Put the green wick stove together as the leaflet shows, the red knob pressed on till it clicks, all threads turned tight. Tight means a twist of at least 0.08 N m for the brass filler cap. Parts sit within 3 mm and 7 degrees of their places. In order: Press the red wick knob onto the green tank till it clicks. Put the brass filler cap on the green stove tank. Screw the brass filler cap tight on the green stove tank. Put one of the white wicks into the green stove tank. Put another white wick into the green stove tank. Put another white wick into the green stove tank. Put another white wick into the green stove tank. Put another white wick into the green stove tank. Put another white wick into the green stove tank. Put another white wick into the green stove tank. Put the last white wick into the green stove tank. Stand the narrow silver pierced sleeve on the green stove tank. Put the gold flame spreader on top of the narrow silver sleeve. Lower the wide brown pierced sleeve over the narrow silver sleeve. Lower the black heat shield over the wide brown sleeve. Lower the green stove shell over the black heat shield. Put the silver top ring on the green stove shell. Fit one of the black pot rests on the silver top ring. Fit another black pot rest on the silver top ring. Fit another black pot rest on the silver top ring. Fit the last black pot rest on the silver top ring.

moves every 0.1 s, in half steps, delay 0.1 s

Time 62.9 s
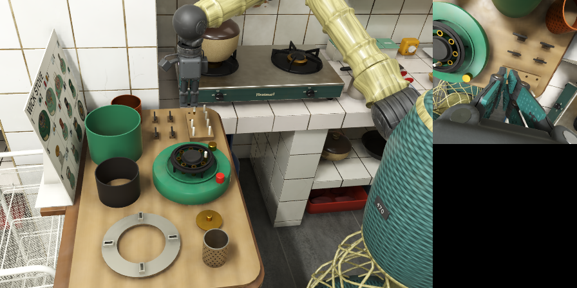C539 R491654490500600501485499599006e577590576

R523484374e458444429
R522492372e456448424
R521502375e455456421
R520518384e455466426
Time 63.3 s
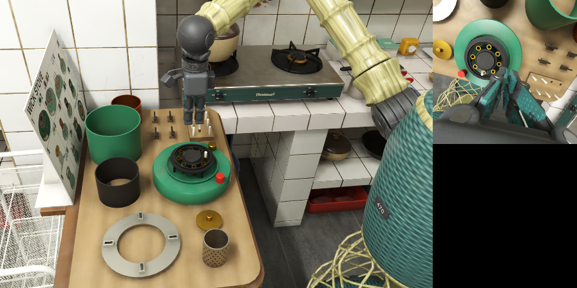C539 R495651463500600501485499599006e568577560

R518530406e460478436
R511540447e471494464
R504538478e483506489
hold
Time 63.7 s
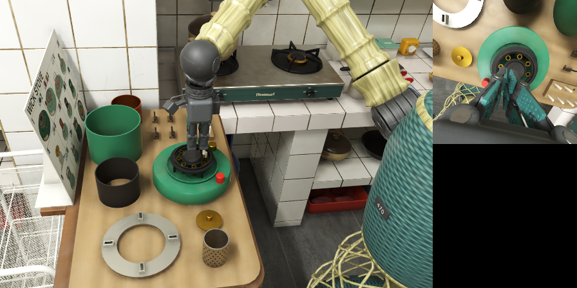C539 R498657446500600501485499599006e560571546

R500506500
hold
hold
R500502500
